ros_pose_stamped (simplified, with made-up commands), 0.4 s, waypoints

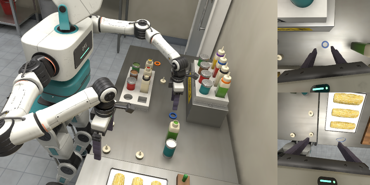R 360 -345 1057, 0 0 -100, 0 -100 0, 128. L 613 92 934, 10 2 -99, 20 -98 0, 63. Base. Camera 526 -849 1780, -9 75 -66, 97 21 11
right_pose: {position: {x: 0.3600, y: -0.3447, z: 1.0575}, orientation: {x: 1.000, y: 0.000, z: 0.000, w: 0.001}}
right_gripper: {position: 0.1280}
left_pose: {position: {x: 0.6129, y: 0.0918, z: 0.9338}, orientation: {x: -0.993, y: -0.102, z: -0.053, w: 0.005}}
left_gripper: {position: 0.0627}
base: {forward: 0.0000, left: 0.0000, turn_left: 0.000}

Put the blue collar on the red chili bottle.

right_pose: {position: {x: 0.3599, y: -0.3446, z: 1.0574}, orientation: {x: 1.000, y: 0.000, z: 0.000, w: 0.000}}
left_pose: {position: {x: 0.6277, y: 0.0844, z: 0.8812}, orientation: {x: -0.993, y: -0.097, z: -0.069, w: 0.004}}
